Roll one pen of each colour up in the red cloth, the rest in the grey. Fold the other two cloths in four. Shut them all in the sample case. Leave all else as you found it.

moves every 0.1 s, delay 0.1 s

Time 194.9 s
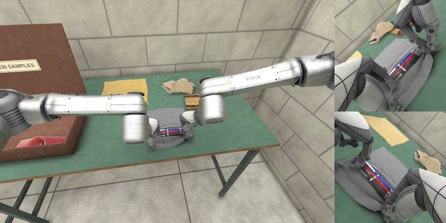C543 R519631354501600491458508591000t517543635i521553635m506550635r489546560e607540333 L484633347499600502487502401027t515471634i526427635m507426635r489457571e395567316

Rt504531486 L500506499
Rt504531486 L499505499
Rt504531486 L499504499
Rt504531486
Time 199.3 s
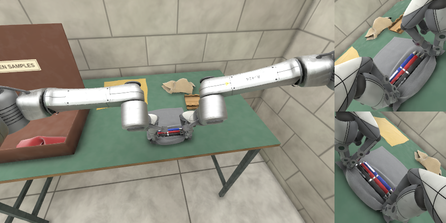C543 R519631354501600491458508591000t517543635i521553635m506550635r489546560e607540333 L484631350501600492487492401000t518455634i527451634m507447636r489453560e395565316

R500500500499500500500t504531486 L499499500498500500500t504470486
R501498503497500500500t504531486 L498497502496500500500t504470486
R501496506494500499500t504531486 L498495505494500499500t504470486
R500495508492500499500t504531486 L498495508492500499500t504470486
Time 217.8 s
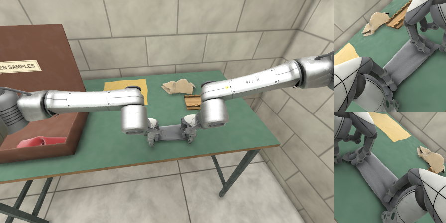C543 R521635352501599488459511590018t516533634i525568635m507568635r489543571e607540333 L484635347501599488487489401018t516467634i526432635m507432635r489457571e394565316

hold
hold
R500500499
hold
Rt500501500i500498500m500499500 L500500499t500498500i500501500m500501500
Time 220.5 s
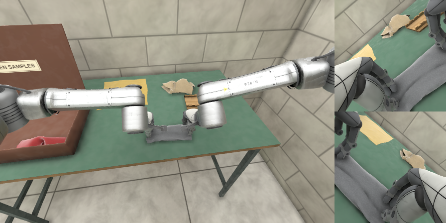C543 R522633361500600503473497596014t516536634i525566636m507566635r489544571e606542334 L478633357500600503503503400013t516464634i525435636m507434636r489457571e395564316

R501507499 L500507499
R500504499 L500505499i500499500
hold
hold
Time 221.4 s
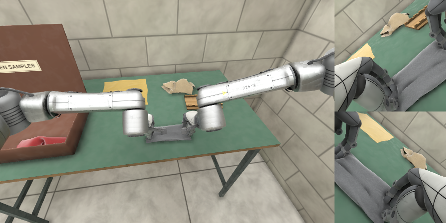C543 R522636362500600504473497596014t516536634i525566635m507566635r489544571e606543335 L479636357500600504503504400013t516464634i526435635m507435635r489457571e395566316

R500502497t498489499i501511499m500510500 L500502497t498511500i500487501m499489500
R500502496t498485499i501515499m500515499 L500502496t498515500i500483500m499485500
R501501496t497482499i500517499m500517499 L500502496t497517499i500481499m499484499
R501501496t497483499i500515500m500515499 L500502496t498515499i500484499m500486499
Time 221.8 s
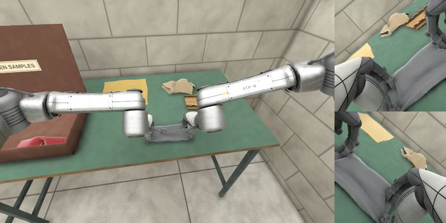C543 R522636361500600503473497596036t515525633i526577634m507578635r489544571e606544335 L479636356500600504503504400038t514476634i525422635m506422635r489457571e395566316

R500501496i500511500m500508500 L500502496i500489499m500491499
R500501496t500501501i500505501m500502501 L500502496t500501500i501494500m501495500
R500500496t501515500i500495501m500494500r500500499 L500501496t501486500i500505501m501505501r500500499
R500500496t500500501i500498501m500500501r500499500 L500501496t502475497i500513500m500512499r500500497
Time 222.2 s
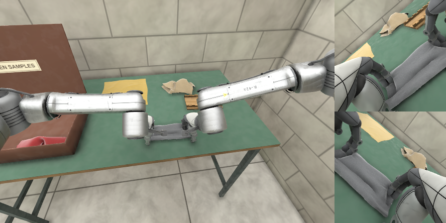C543 R523636359500600504473497596058t513514633i525589635m507588635r489544571e606544334 L479636355500600504503504400060t513486633i525410634m507410634r489457571e395566316

R500501496t500499501i500495501m500498501r500499500 L501501496t503468493i499518499m500516498
R500501496t500498501i500496501m500497501r500500501 L500501495t502476494m500512498r500500497
R500501496t501508500i500496500m500496500r500501500 L500501496t500491498r500500497
Rt502520497i499492499m500492498r500500497 L500501497t498503502i500503500m500502500r500500497
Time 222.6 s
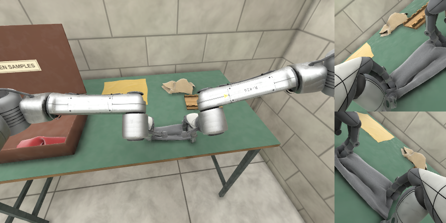C543 R523636358500600504473496596050t513517634i525584636m507584636r489543571e606544334 L479636353500600504503504400010t518453628i524427634m507426633r489457568e395566316

Rt500501500i500498500m500498500r500500499 Lt497508504i501501501m500500502r500500497
Rr500500501 Lt498508504i501499501m500499502r500499497
Ri501502500m500502501 Lr500499497
Ri501502500m500502500 Lt499503502i500500501r500499499
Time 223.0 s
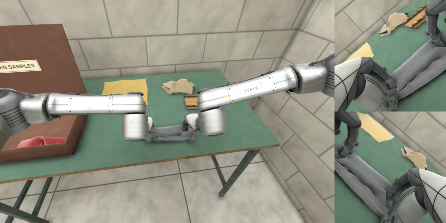C543 R523636358500600504473496596042t514522634i525581636m507580635r489543571e606544334 L479636353500600504503504400018t517462632i525427634m507427634r489456564e395566316

Lt499502501r500499501
Lr500500503
R500500499 L500500499t500501500m500500501r500500503
R500496499 L500496499t500501500r500501503
R500491499 L499490500t500501500r500500503
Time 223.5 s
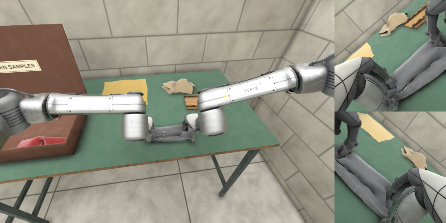C543 R523636358500600504473497596045t514520634i526582635m507582635r489544572e606544334 L479636353500600504503504400021t516464634i525428635m507427635r489456565e395566316

R500486499 L497484501500501501500
R499484498 L495481501500502501500t500501500r500500502
R496484496502501501500 L489484504501505500500t499508500i501499500m500499500r500501503
R493485493503503501500i500499500 L482490506501507500500t498511500i501495500m500496500r500501503
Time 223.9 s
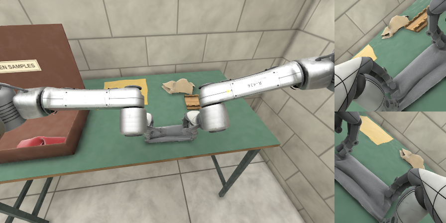C543 R523630357500600504473497596046t514520634i526582636m507582635r489544572e607540333 L478630353499600503502503400022t516465634i525428635m507427635r489456568e394561316

R490486491504504501500 L478494507501508500500t498512500i500492500m500492500
R488488490505503501500 L478494508501508500500t499509500i500492500m500493500
R487489489506503501500 L479495508502509501500
R487491489506503501500 L479495508502509501500
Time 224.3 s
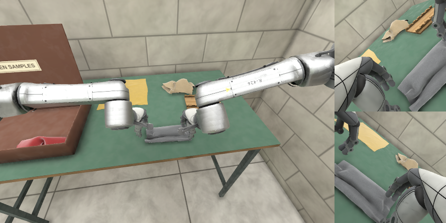C543 R519624354498600509477491597045t514520634i526581636m507582635r489544572e604539335 L470626356499600505491505401042t514478634i526420635m507420635r489457571e384556310

R485494490505503500500 L479496508501508500500
R484497490504502500500 L478498509501507499500
R483499491504502501500 L478501509501506499500
R483500490505502501500e474507512 L479502510500506499500
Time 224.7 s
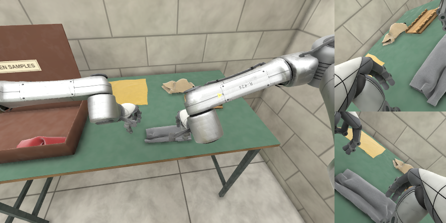C543 R513621351497599517481483597045t514520634i526581636m507582635r489544572e596541339 L461624360499600507478507403046t514480634i526418635m507418635r489457571e376553303

R483500490505501501500e472507511 L479502510500507499500
R483500491504501500500e472507510 L479502509501506498500
R485499492504502500500 L482502508501505498500
R488499493504501501500 L485502507500505499500
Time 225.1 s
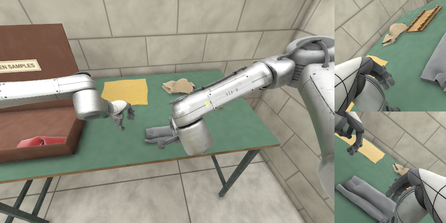C543 R506621347496597523484477596045t514520634i526581636m507582635r489544572e585544343 L452625364502600508469508405046t514480634i526418635m507418635r489457571e370551296

R491500494 L489501505500504500500
R494501496501501500500 L492500503501502500500
R497501497501501500500 L496500502
R499501499 L499501500
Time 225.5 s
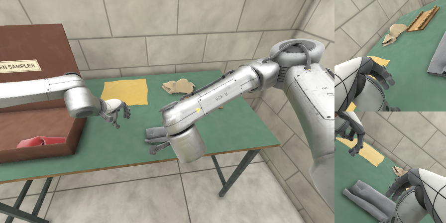C543 R502620345496596527485473595045t514520634i526581636m507582635r489544572e578546345 L446625367503600508464509407046t514480634i526418635m507418635r489457571e367550293

hold
hold
hold
L500500499500501500500
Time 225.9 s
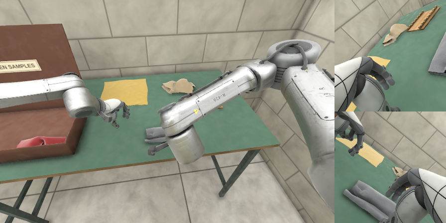C543 R501620345496596527486473595045t514520634i526581636m507582635r489544572e577546346 L446625367503600508464509407046t514480634i526418635m507418635r489457571e367550293

Rt500503500i500505500
Rt503517500i501524498m500514503r500499507
Rt508546494i502549489m500542501r499507534
Rt513567478i502558477m499564489r495550557
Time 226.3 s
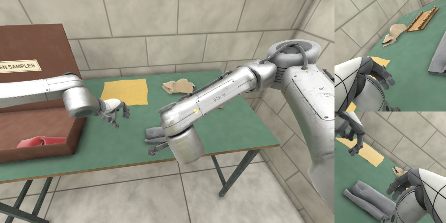C543 R501620345496596527486473595048t515530635i527597635m507591637r489542576e577546346 L446625367503600508463509407046t514480634i526418635m507418635r489457571e367550293

Rt514567465i502546472m498563474r493606530
Rt509541473i501523482m498539476r493597502
Ri500511489
Ri500504496m500506494
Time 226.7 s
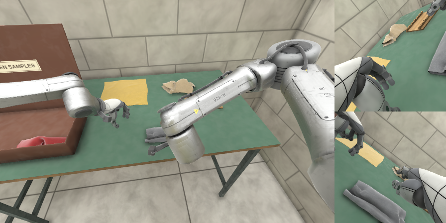C543 R501620345496596527486473595039t530601605i529652608m505662614r482644617e577546345 L446625367503600508463509407046t514480634i526418635m507418635r489457571e367550293

Rt501502497m500503497r500509491
R500501499499499502500
R498501499498497505500
R497502499497495509500
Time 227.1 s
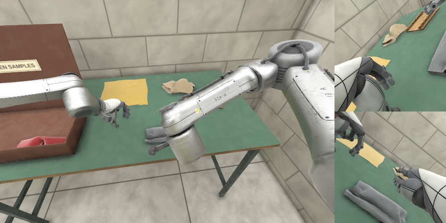C543 R501621345494596526485473595040t530604601i529655605m505666610r481656606e578546345 L446625367503600508463509407046t514480634i526418635m507418635r489457571e367550293

R496504499496494512500
R496504499495493514500
R496504499494493515500
R495504500494492515500
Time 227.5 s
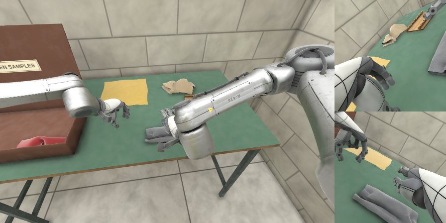C543 R498622344476595518481477595040t530604601i529655605m505666610r481656606e588548343 L446625367503600508463509407046t514480634i526418635m507418635r489457571e367550293

R495504500494492515500
R495504500495493515500
R495505500495493516500
R495507499495493515500
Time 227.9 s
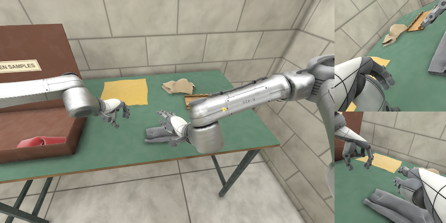C543 R495623344455589506474481595040t530604601i529655605m505666610r481656606e601551337 L446625367503600508463509407046t514480634i526418635m507418635r489457571e367550293

R495509499495493514500e525525484
R496514499496495511500e520532485
R499520499499498507500e514535487
R500521499e509534489
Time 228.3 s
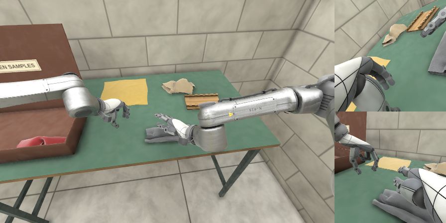C543 R492627343441581496469482594040t530604601i529655605m505666610r481656605e611560332 L446625367503600508463509407046t514480634i526418635m507418635r489457571e367550293

R500517499e506530490
R501511499e504519493
Re502509496
R500501499
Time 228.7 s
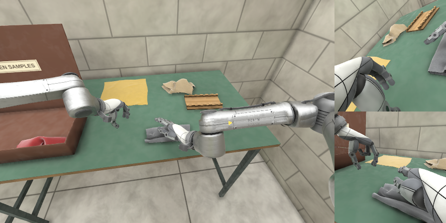C543 R492634343440580496469482593040t530604601i529655605m505666610r481656606e613572328 L446625367503600508463509407046t514480634i526418635m507418635r489457571e367550293

hold
hold
hold
R500506497e502511496
R500511495e503522491
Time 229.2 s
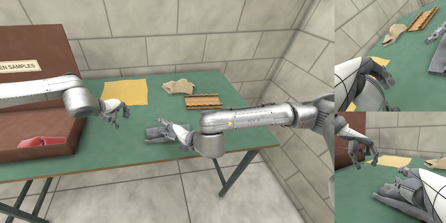C543 R492634343440580496470481593040t530604601i529655605m505666610r481656605e614573328 L446625367503600508463509407046t514480634i526418635m507418635r489457571e367550293

R501512496e504522490
R501509498e503516492
R500507499e501511495
R500505499e501508496
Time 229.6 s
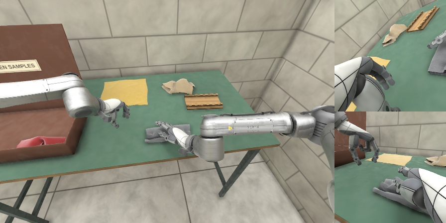C543 R492638342440580496470482593040t530604601i529655605m505666610r481656605e615580324 L446625367503600508463509407046t514480634i526418635m507418635r489457571e367550293

R500503499
hold
hold
hold
R500501502
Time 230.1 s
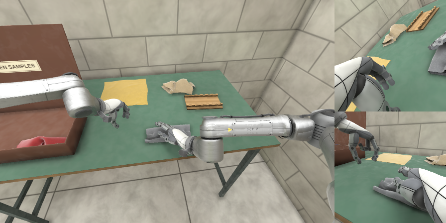C543 R492639342440580496470482593040t530604601i529655605m505666610r481656605e615583323 L446625367503600508463509407046t514480634i526418635m507418635r489457571e367550293

R499501505e500504499
R499501508e500506498
R499502510e500506498
R499502510e499504499
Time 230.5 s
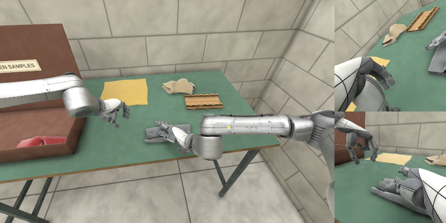C543 R492639345440580496470482593040t530604601i529655605m505666610r481656605e615584323 L446625367503600508463509407046t514480634i526418635m507418635r489457571e367550293

R499502510e499504499
R499501510e498504500
R499501511e498504500
R499502511e498504500
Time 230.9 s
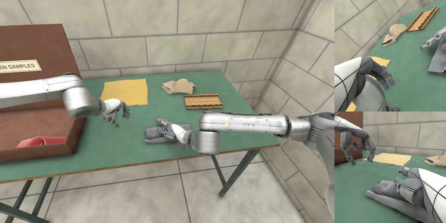C543 R491639350440580496470482593040t530604601i529655605m505666610r481656605e615585322 L446625367503600508463509407046t514480634i526418635m507418635r489457571e367550293

R499502511e498503500
R499501506
hold
hold
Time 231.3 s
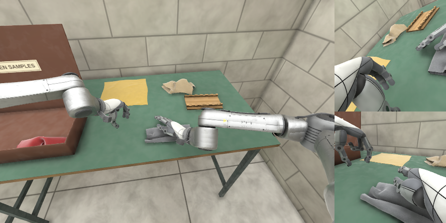C543 R491640353440580496470482593040t530604601i529655605m505666610r481656605e614587322 L446625367503600508463509407046t514480634i526418635m507418635r489457571e367550293

R501497496
R501493493500500501500
R499489491499501504500
R497489489497503506500
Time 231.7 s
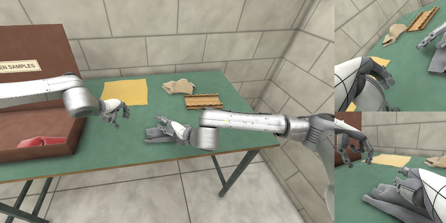C543 R491638352439579496470481594040t530604601i529655605m505666610r481656605e615587322 L446625367503600508463509407046t514480634i526418635m507418635r489457571e367550293

R496489488496504509500e505519486
R496490488496504510500e505529480
R496492488496505510500e503534476
R496495488497504510500e501536474
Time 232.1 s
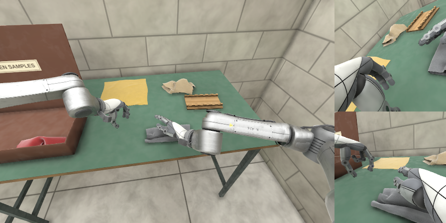C543 R489633347429571495478484596040t530604601i529655605m505666610r481656605e617593317 L446625367503600508463509407046t514480634i526418635m507418635r489457571e367550293

R498502488501502509500e502534471
R500508489505501507500e502531471
R501509491505501505500e502525474
R500508493504500504500e500520479
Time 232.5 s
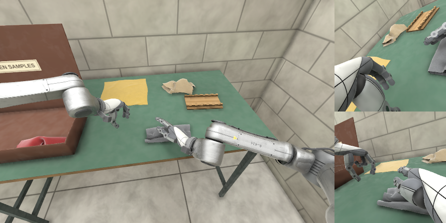C543 R488633343422562499483480596040t530604601i529655605m505666610r481656605e618607305 L446625367503600508463509407046t514480634i526418635m507418635r489457571e367550293

R500508496e499515484
R501509497e498511488
R500508498e498509491
R500507499e498508493
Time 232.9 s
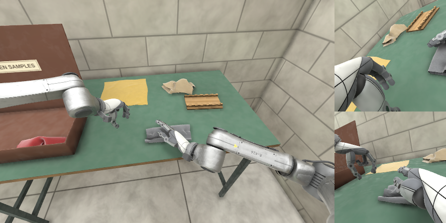C543 R488636341420560500483477596040t530604601i529655605m505666610r481656605e618614298 L446625367503600508463509407046t514480634i526418635m507418635r489457571e367550293

hold
R500502499
hold
hold
R500502498501500501500
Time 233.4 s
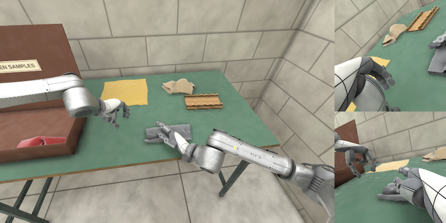C543 R488638341420560500483477596040t530604601i529655605m505666610r481656605e618616296 L446625367503600508463509407046t514480634i526418635m507418635r489457571e367550293

R501504497e499509489
R501504497502500502500e498512486
R500504498e498511487
R500503499501500501500r499500500e498506493
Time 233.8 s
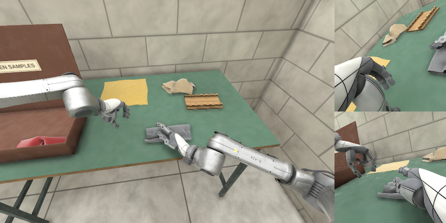C543 R488639341419558501483475595040t530604601i529655605m505666610r482657605e617619293 L446625367503600508463509407046t514480634i526418635m507418635r489457571e367550293

Re499502497
R500501499
Rr499499501
hold
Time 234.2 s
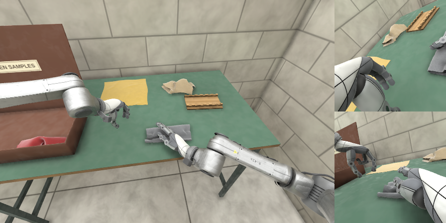C543 R488639341419558502483474595040t530604601i529655605m505666610r482657604e617621291 L446625367503600508463509407046t514480634i526418635m507418635r489457571e367550293

R500501502
R500502504r498498502
R499502507e496504500
R499502509e494505500
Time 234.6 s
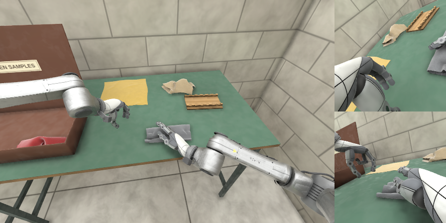C543 R488640342419558502483474595040t530604601i529655605m505666610r482657605e617620291 L446625367503600508463509407046t514480634i526418635m507418635r489457571e367550293

R499502510e495503503
R499502511e495501504
R499503511e495502504
R499503511
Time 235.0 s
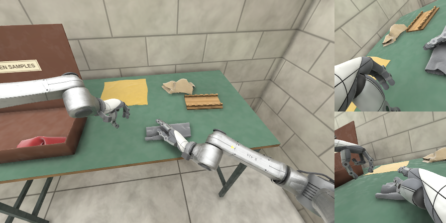C543 R487640347419558502483474595040t530604601i529655605m505666610r481656605e615622292 L446625367503600508463509407046t514480634i526418635m507418635r489457571e367550293

R498502511
R498502511e494502504
R499502510e494504502
R499502509r499500500e495502502
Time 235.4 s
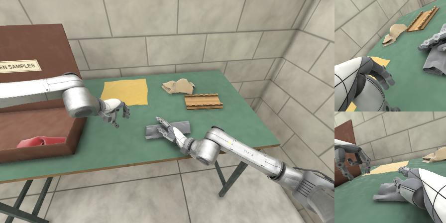C543 R487641352419558502483474595040t530604601i529655605m505666610r480656606e613622294 L446625367503600508463509407046t514480634i526418635m507418635r489457571e367550293

Re497500502
R500501502r499501500
Rr500501500
R500501499
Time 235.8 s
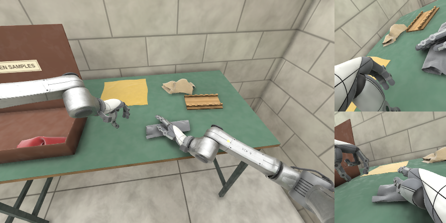C543 R486641354419558502483474595040t530604601i529655605m505666610r480657605e611623295 L446625367503600508463509407046t514480634i526418635m507418635r489457571e367550293

Rr500500499
hold
hold
hold
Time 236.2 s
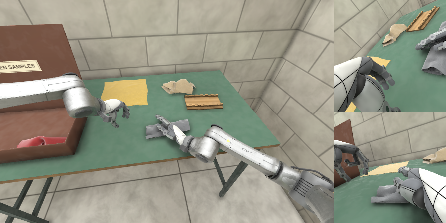C543 R486641354419559502483474595040t530604601i529655605m505666610r482657605e611623295 L446625367503600508463509407046t514480634i526418635m507418635r489457571e367550293

Rr498501498
hold
R499502500r498501497
R499502503r498501497
R499502507r497501496e496502503
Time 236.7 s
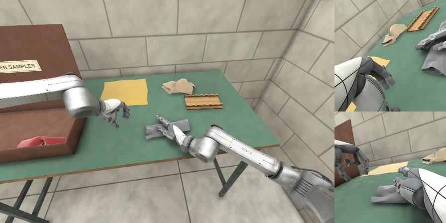C543 R486641354419559502483473595040t530604601i529655605m505666610r482656606e611622295 L446625367503600508463509407046t514480634i526418635m507418635r489457571e367550293

R499502509r497502495e495503503
R498502510r498503493
R498500512r501500500
R499500512r502500502
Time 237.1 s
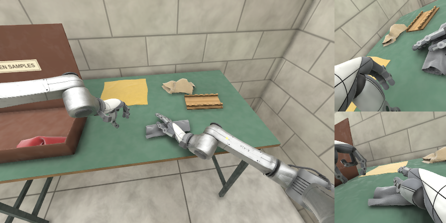C543 R486641358419558502483474595040t530604601i529655605m505666610r479658602e610623296 L446625367503600508463509407046t514480634i526418635m507418635r489457571e367550293

R499501512
R499501512r501498503
R499500512
R499501512
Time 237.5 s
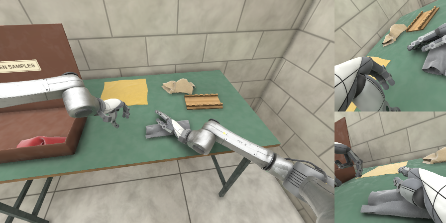C543 R485641363419558501483474595040t530604601i529655605m505666610r481658604e608620301 L446625367503600508463509407046t514480634i526418635m507418635r489457571e367550293

R499501511
R499501510
R499500509
R499501507
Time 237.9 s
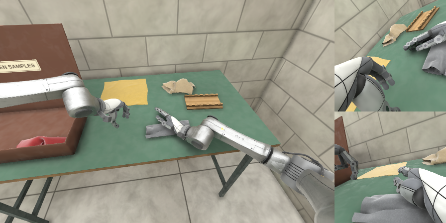C543 R484641369419558501483474595040t530604601i529655605m505666610r481656605e607617305 L446625367503600508463509407046t514480634i526418635m507418635r489457571e367550293

hold
hold
hold
R500494495
